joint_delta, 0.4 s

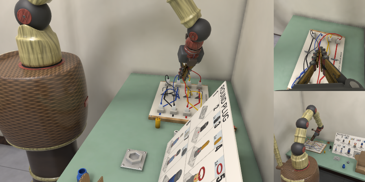R joints 5 33 28 83 41 53 48, 634 90 128, -6 53 -84, 99 12 0, 1. Torso joints 254. Camera 468 -887 531, -4 89 -45, 100 4 0

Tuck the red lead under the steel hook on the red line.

R488495494505460460565499
